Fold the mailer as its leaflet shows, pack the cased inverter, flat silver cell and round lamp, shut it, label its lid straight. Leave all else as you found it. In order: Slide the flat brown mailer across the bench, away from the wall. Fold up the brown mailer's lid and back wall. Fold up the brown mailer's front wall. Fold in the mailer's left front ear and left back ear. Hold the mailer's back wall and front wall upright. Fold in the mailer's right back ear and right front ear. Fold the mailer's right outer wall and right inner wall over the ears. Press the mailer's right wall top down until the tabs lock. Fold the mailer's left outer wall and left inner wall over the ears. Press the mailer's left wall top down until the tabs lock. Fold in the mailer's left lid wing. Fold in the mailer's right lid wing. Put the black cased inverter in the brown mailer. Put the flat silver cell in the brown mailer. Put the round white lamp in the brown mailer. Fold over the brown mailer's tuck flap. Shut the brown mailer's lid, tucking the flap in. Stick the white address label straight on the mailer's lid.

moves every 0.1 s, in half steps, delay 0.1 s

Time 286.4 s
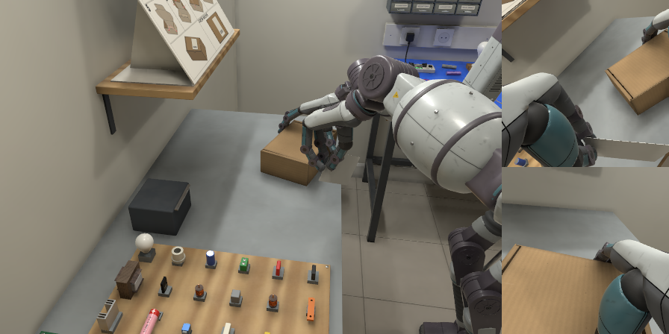C534 R540656518479595477429501570119t522464638i530651638m506652639e668654552 L541629448500600500585500447000t521461652i529443653m506442653e610588330

R496502491502538501500m499497501e461494491
R501502491503532499500t500504502i500497501m499496501e471498482 Li500499500
R501502494501520498500t500504503i500497502m499496502e484500481
Lt500499500i499500500
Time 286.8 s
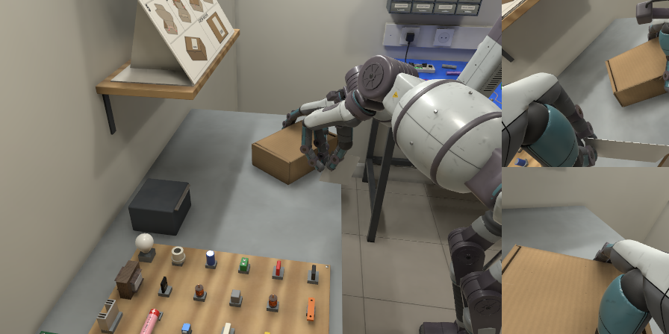C534 R539656517473595484450500587119t521465639i530650639m506652639e661653550 L541629448500600500585500447000t521461652i530443653m506441654e610588330

Rm500496502 Lt500498500i500501500m500501500
Rm500495502 Li500502499m500501499
Lt501497499i500503499
Rm500497501 Lt500502500i500499500m500499500
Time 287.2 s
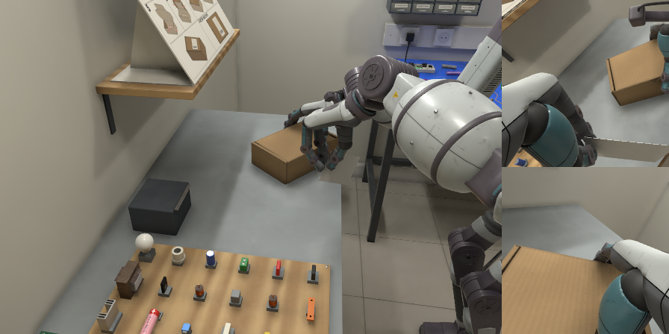C534 R539656516473595485453500588119t521467641i530649640m506651640e660653549 L541629448500600500585500447000t522460652i530443653m506442654e610588330

Rt499500500i500499500m500499500
Rt500499499i500501499m500501499
Rm500502499 Lt501499500i500497501
Rt500498498i500502499m500502499
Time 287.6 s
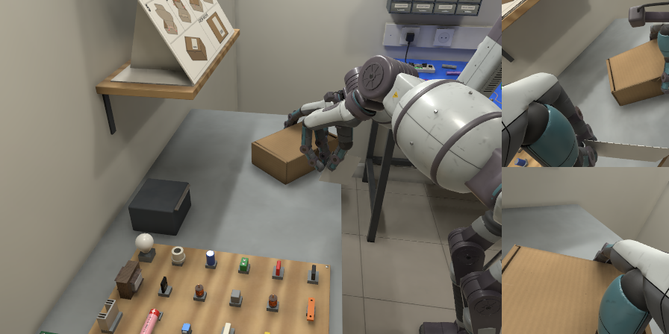C534 R539656516473595486453500588119t521468641i530649639m506651640e660653549 L541629448500600500585500447000t521463652i529446652m506441654e610588330

Rt500499498i500502499m500502499 Lt501497500
Rt501497497i500504497m500503497
Rt502493494i500508493m500507493 Lm500501500
Rt504491492m500507493
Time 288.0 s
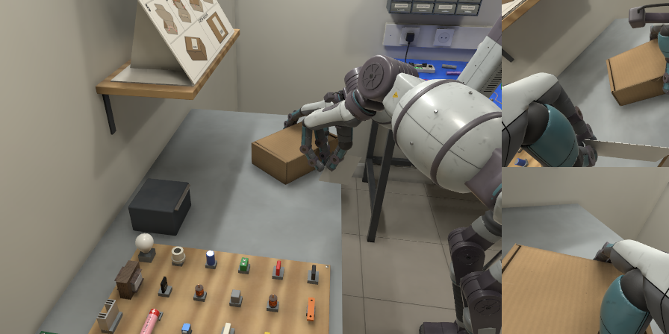C534 R539657516473595485453500588119t518467640i530652638m506654638e660653549 L541629448500600500585500447000t521462652i529445652m506441654e610588330

Rt502493493i500505495m500505495
Rt501493493i500502498 Lt501497499
Rt500497496i500501499
Rt500499499 Li500498501
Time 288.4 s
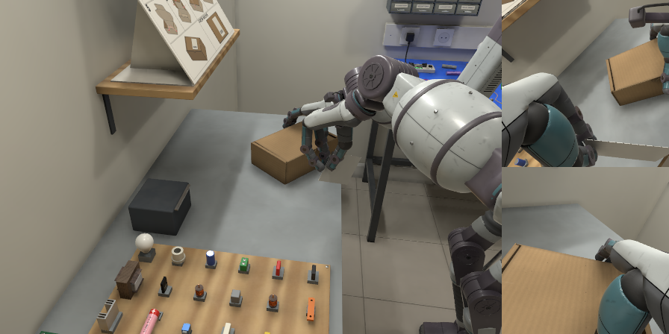C534 R539656516473595485453500588119t522457631i530659631m506660632e660653549 L541629448500600500585500447000t521461652i529445652m506442654e610588330

Lt500499500i500497501
R500496500i500501500 Lt500500501m500499500
R500476500 Lt500501500
R500452500
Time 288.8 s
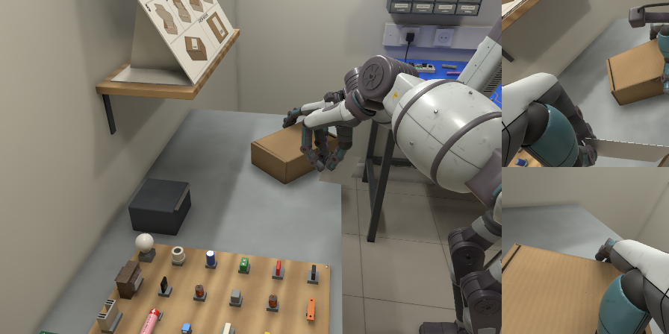C534 R539656516473595485453500588119t521456630i530659631m506660631e660653549 L541629448500600500585500447000t521461652i529444653m506442654e610588330

R498440499 Lt500499499
R500442500t500502502i500497503m500498502e467490501 Li501496501
R499454502501498498500t500506504i500494505m500495505
R497466505503494499500t500508508i500491508m500491508 L501498503
